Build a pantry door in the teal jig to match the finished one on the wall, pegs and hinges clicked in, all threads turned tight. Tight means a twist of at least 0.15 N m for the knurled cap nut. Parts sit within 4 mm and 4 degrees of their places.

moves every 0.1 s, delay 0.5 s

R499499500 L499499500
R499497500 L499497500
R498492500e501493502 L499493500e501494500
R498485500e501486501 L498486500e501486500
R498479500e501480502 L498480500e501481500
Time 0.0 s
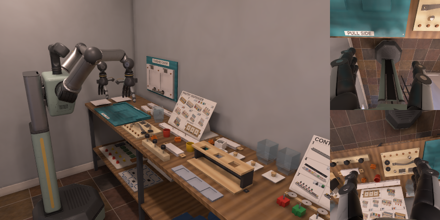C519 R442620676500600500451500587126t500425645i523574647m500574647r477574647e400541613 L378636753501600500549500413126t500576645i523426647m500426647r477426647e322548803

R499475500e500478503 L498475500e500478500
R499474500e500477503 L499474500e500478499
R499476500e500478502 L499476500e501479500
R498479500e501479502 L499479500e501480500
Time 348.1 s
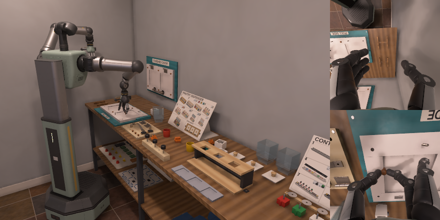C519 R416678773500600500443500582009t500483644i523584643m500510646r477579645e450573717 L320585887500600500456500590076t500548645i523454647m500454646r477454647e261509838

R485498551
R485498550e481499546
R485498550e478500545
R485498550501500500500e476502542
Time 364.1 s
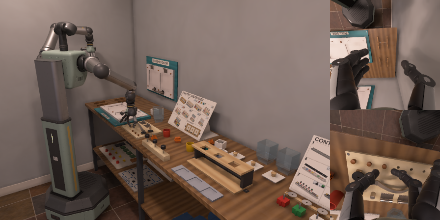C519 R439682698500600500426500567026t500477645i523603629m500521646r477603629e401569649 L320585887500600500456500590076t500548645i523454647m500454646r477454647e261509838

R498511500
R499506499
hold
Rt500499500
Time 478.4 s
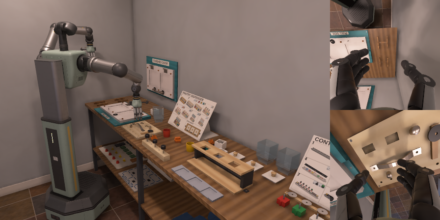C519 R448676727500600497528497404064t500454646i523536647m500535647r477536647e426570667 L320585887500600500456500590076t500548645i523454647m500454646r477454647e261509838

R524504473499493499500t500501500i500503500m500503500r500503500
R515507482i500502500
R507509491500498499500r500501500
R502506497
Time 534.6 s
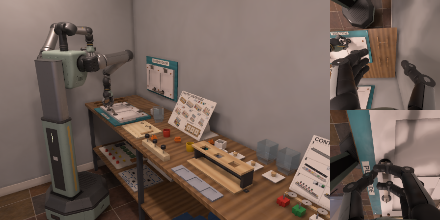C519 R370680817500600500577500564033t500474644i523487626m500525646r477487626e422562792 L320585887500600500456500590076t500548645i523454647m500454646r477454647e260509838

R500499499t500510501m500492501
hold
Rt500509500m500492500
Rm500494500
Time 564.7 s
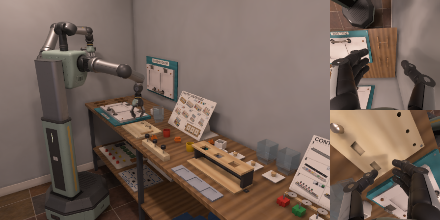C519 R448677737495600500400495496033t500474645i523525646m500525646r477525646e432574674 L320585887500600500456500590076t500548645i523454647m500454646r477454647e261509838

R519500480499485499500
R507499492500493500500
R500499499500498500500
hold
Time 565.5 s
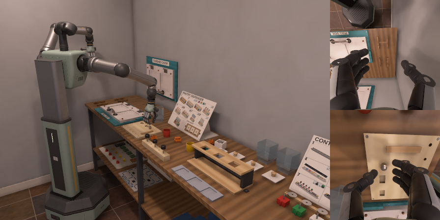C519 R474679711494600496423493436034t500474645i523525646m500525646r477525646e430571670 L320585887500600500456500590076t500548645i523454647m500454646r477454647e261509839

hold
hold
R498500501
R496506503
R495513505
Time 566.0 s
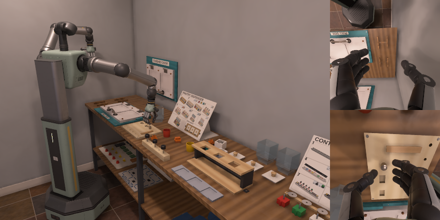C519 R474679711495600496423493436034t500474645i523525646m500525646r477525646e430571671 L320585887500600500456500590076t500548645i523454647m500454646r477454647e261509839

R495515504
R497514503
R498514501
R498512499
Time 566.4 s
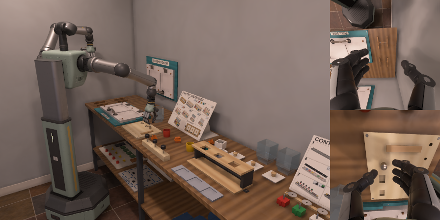C519 R473680712495600496423493436034t500474645i523525646m500525646r477525646e430571671 L320585887500600500456500590076t500548645i523454647m500454646r477454647e261509839

R498506499
hold
hold
R499499500t500501500i500499500m500499500r500499500
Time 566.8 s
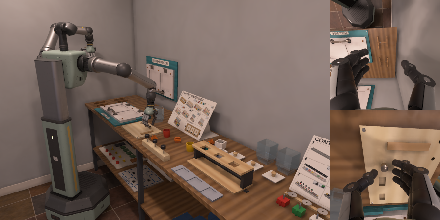C519 R472687713495600496423493436034t500474645i523525646m500525646r477525646e432572673 L320585887500600500456500590076t500548645i523454647m500454646r477454647e261509839

Rt500505500i500496500m500495500r500496500
Rt500508500i500492500m500492500r500492500
Rt500510500i500490500m500490500r500489500
Rt500506499i500498500m500497500r500498500
Rt500501500r500501500
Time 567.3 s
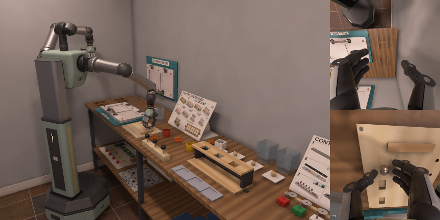C519 R472689713495600496423493436034t500474645i523525646m500525646r477525646e433572675 L320585887500600500456500590076t500548645i523454647m500454646r477454647e261509839

Ri500499500m500500499r500499500
Rt500502499i500499500m500498499r500499500
Rt500513495i500494498m500493498r500493498
Rt500522490i500490496m500488496r500489496
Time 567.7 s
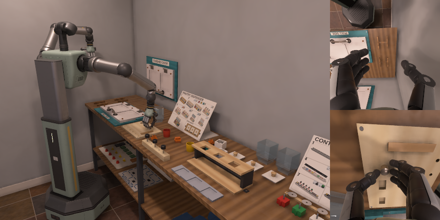C519 R472689713495600496423493436018t500481645i523517646m500517647r477517646e433572675 L320585887500600500456500590076t500548645i523454647m500454646r477454647e261509839

R499497499t500524489i500488496m500485495r500488496
R499489499t500519491m500483494e497502496
R499479499i500494499m500477492r500495499e494501492
R499469500t500514494m500473490r500497499e492498490
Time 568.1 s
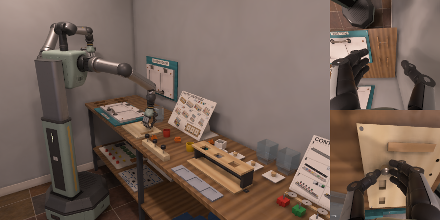C519 R472689713495600496423493436019t500481645i523517646m500518646r477517646e433572675 L320585887500600500456500590076t500548645i523454647m500454646r477454647e261509839

R498465499t500512495m500474491e493495491
R497473501500498500500t500510496i500501500m500480493r500500501
R495483504500495500500t500508497i500503501m500481494r500502501
R489492508500489500500t500505498i500504502m500483495r500504502e501492501
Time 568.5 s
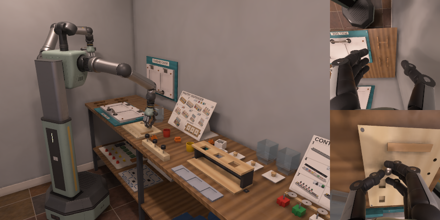C519 R472685713495600496423494436014t500491641i523506642m500523648r477505642e432572673 L320585887500600500456500590076t500548645i523454647m500454646r477454647e261509839

R484496513500483500500t500503500i500505503m500485496r500505502
R476498519500475500500t500501500i500505502m500486496r500505502
R470498524500469500500t500501500i500504502m500488497r500504502
R465498528500463499500t500501499i500504501m500490497r500504501e506500508
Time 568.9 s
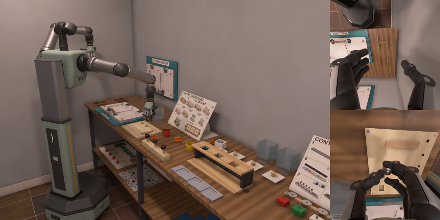C519 R471674714495600496425494434015t500490643i523505642m500522648r477505643e429571669 L320585887500600500456500590076t500548645i523454647m500454646r477454647e260509839

R462498531500460500500t500501499i500503501m500492497e509502510
R461499532500458500500i500503501m500493498r500503501e512502515
R461499532500457500500e514502518
R462499531501458500500t500506498i500499500m500492497r500499500e515503521
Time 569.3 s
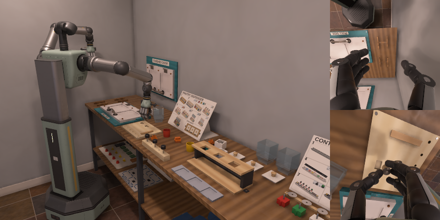C519 R464673720496600495447494415016t500486645i523510645m500520648r477509645e429568670 L320585887500600500456500590076t500548645i523454647m500454646r477454647e260509839

R461499532501458500500t500510497i500497499m500490497r500497499e517504525
R461499531500459500500t500511496e518506532
R461499531500459500500m500489496
R461499532500458500500t500507498m500490497
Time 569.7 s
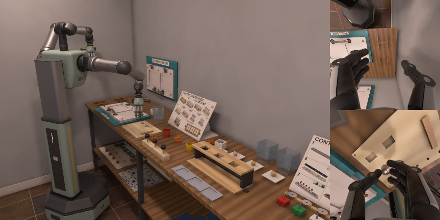C519 R448673734501600493505493400017t500483645i523513646m500518647r477513646e433568674 L320585887500600500456500590076t500548645i523454647m500454646r477454647e261509839

R461499531500458500500t500504498i500501500m500491497r500501500
R461499531500458500500t500503499
R462498531501458500500t500502499i500502501m500492498r500502501e513508555
R462498531501458500500i500502501m500493498r500502501e509506559
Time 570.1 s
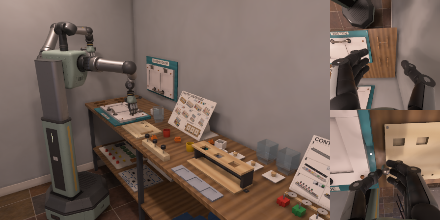C519 R432673748504600495564493423015t500485645i523511645m500518648r477511645e440570685 L320585887500600500456500590076t500548645i523454647m500454646r477454647e261509838

R463498530500460500500t500504499m500491498e506506561
R464500528500463501500m500491497e500501561
R470501525500467500500e498495556
R476501520500473500500m500493498
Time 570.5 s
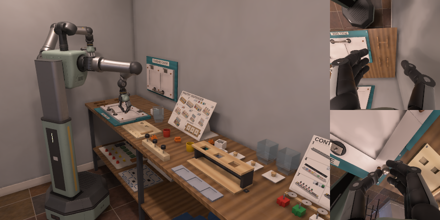C519 R415673763507600499597493477016t500484645i523512645m500518647r477511645e448574705 L320585887500600500456500590076t500548645i523454647m500454646r477454647e261509839

R481503515501479500500t500504499m500494498
R487506508501487500500i500501500m500495498r500501500
R493508503500494500500t500503499
R497506501500498500500
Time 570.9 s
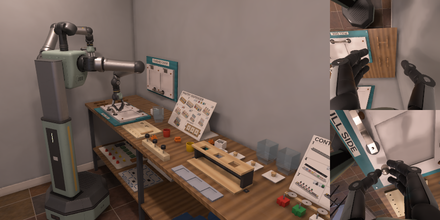C519 R399673777506600503591493541016t500483646i523513646m500517647r477513646e450575737 L320585887500600500456500590076t500548645i523454647m500454646r477454647e261509838

R499502500m500495499
Rt500504498m500494498
Rt500505498i500499500m500493498
Rr500499500
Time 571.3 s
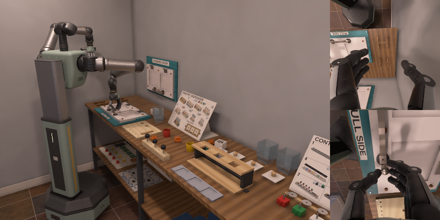C519 R393676782505600504580493559017t500483646i523514646m500517647r477513646e449577747 L320585887500600500456500590076t500548645i523454647m500454646r477454647e260509838

R496501502500500501500t500506498m500492498
R493503504499500503500t500507497i500498499m500491497r500498499
R495504503
R498503501t500506498i500499500m500493498r500499500
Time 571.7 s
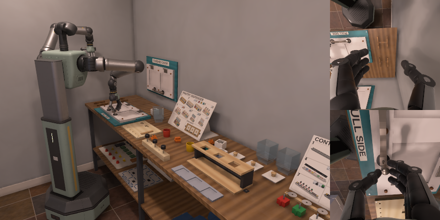C519 R393677782505600504580493560017t500484645i523514646m500518647r477513646e448578747 L320585887500600500456500590076t500548645i523454647m500454646r477454647e260509838

R499502499m500491497
R499501499t500507498i500499500m500490497r500499500
R499501499m500491497
R499501499t500506498i500500499m500492497
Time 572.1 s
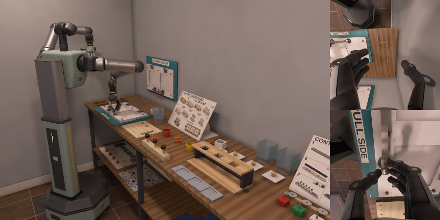C519 R392678783503600503580496560016t500484645i523513646m500518648r477512646e448578747 L320585887500600500456500590076t500548645i523454647m500454646r477454647e261509838

Rt500504499i500501500r500501500
R500500499t500503499i500502500m500493497
Rt500502499i500502501m500493498r500502501
R499500500m500494498
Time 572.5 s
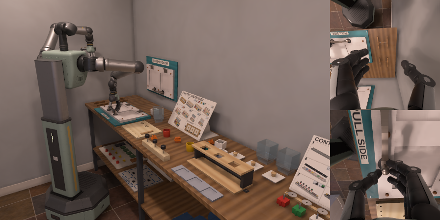C519 R392679783503600503580496560016t500484645i523512646m500518648r477512646e448579748 L320585887500600500456500590076t500548645i523454647m500454646r477454647e260509838

R498500501t500504498m500492497
R498500501t500506498i500499500r500499500
R498500499t500507497i500498499m500491497r500498499
Rt500509497m500491497
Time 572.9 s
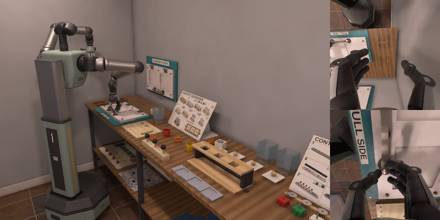C519 R392680783503600503580496560016t500484645i523513646m500518647r477512646e448579747 L320585887500600500456500590076t500548645i523454647m500454646r477454647e260509838

R499500498i500498499r500498499
R500500498t500509497m500490497
R500500499m500489497
R499500500m500490497
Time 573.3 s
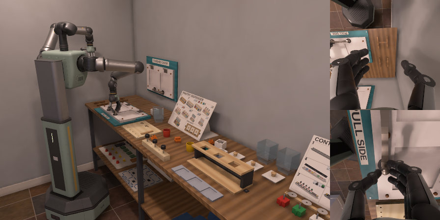C519 R392680784503600503580496560016t500484645i523513646m500517647r477513646e448579748 L320585887500600500456500590076t500548645i523454647m500454646r477454647e260509838

R499500500t500506498m500490497
R499500500t500505498i500501500m500491497r500501500
Rt500504499
Rt500503499
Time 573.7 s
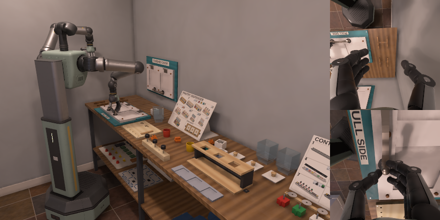C519 R392680783503600504580496560015t500485645i523511645m500518647r477511645e448580748 L320585887500600500456500590076t500548645i523454647m500454646r477454647e260509838

hold
Ri500501501
Ri500489496r500489496
Ri500486494r500486494
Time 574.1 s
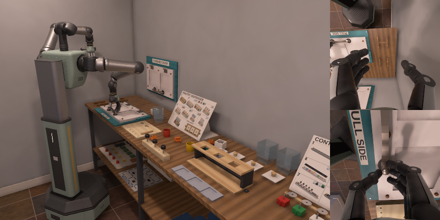C519 R392681783503600503580496560016t500485645i523511645m500518648r477511645e448580748 L320585887500600500456500590076t500548645i523454647m500454646r477454647e260509838

Ri500486493r500486493
Ri500487493r500488493
Ri500490493r500491493
Ri500492494r500493494
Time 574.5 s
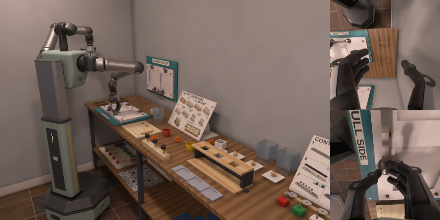C519 R392681783503600503580496560016t500484645i523512646m500518647r477511645e448580748 L320585887500600500456500590076t500548645i523454647m500454646r477454647e260509838

Ri500495495r500495495
hold
hold
hold
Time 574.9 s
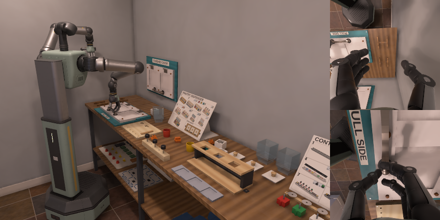C519 R392681783503600503580496560016t500484645i523494637m500518647r477494636e448580748 L320585887500600500456500590076t500548645i523454647m500454646r477454647e260509838

R499502501498500502500
R499503502497502503500
R499502501498510502500
R499500501499521500500
R499499501500535500500
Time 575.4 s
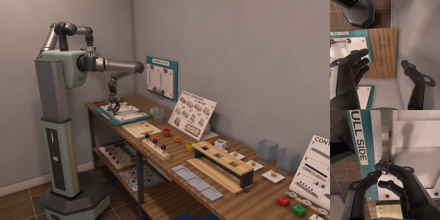C519 R392681783503600503580496560016t500484645i523489632m500518647r477489632e448580748 L320585887500600500456500590076t500548645i523454647m500454646r477454647e260509838

R499500501500547500500e500501500
R499500500500552500500
R500500500500553500500
R500500500500553500500
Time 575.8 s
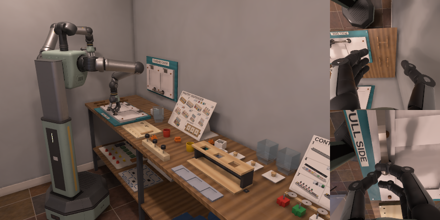C519 R392682784500600500586500551016t500483645i523489632m500517647r477489632e448580748 L320585887500600500456500590076t500548645i523454647m500454646r477454647e260509838

R500499500500553500500i500498496r500498496e499501501
R501499500500553500500
R501500500500553500500i500498496r500498496
R501500500499554500500i500499497r500499497
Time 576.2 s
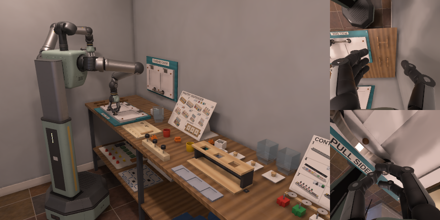C519 R391682784500600500597500476016t500482646i523489632m500516647r477489632e448582747 L320585887500600500456500590076t500548645i523454647m500454646r477454647e260509839

R501499500499554500500
R501500499500554499500r500500499e500501501
R501500499500553499500
R501499498500553500500
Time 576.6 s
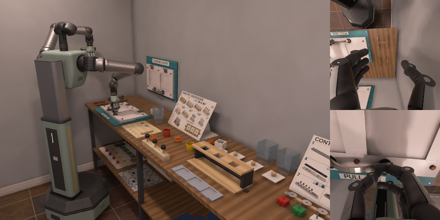C519 R391682784500600500560501420016t500482646i523488628m500516647r477488628e448582747 L320585887500600500456500590076t500548645i523454647m500454646r477454647e260509838

R501499498500553500500
R501500498499554500500e500501500
R500500498499552500500
R500499498500552500500
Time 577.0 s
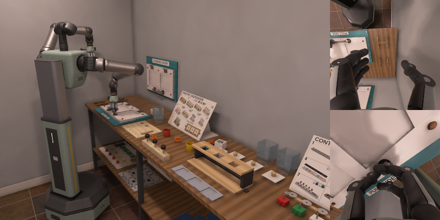C519 R391682784500600501474501403016t500482646i523487626m500516647r477487626e448584747 L320585887500600500456500590076t500548645i523454647m500454646r477454647e260509838

R500499498500553500500
R499500498499553500500e500501502
R499500498499553500500e500493507
R499499498500552500500
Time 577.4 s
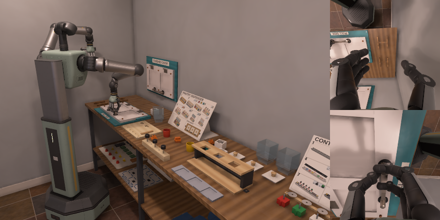C519 R391682784500600500418500442017t500482646i523487626m500517647r477487626e448584746 L320585887500600500456500590076t500548645i523454647m500454646r477454647e260509838

R498499499500553500500e501498501
R498499499500553501500
R498499499500553501500
R498499499500553500500e500501501
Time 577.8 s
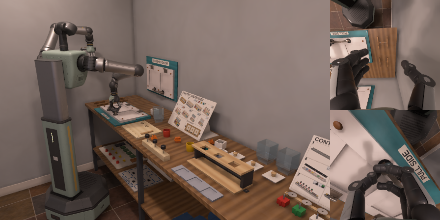C519 R392682784500600500402500517016t500482646i523487626m500516647r477487626e448585745 L320585887500600500456500590076t500548645i523454647m500454646r477454647e260509838

R498499500500554500500
R498499500500553500500
R499499500500551500500
R499499500500541500500
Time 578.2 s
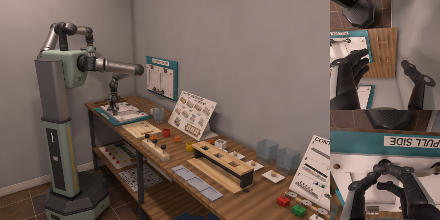C519 R392682784500600500443500582016t500482646i523487626m500516647r477487626e448584746 L320585887500600500456500590076t500548645i523454647m500454646r477454647e260509838

R499499500500528500500
R499499501500515500500
hold
hold
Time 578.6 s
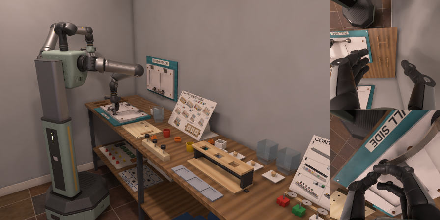C519 R392682784500600500527500596016t500482646i523487626m500516647r477487626e448585745 L320585887500600500456500590076t500548645i523454647m500454646r477454647e260509838

hold
Rt500486499m500509500
Rt500488498m500508499
Rt500489498
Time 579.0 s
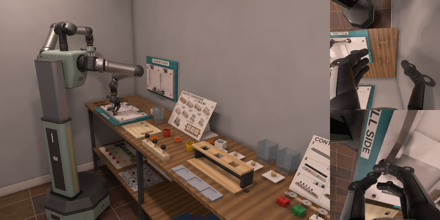C519 R392682784500600500552500586016t500482646i523487626m500516647r477487626e448586745 L320585887500600500456500590076t500548645i523454647m500454646r477454647e260509838

Rt500492499m500505500
Rt500499500m500502500
Rt500502501m500501501
hold
hold
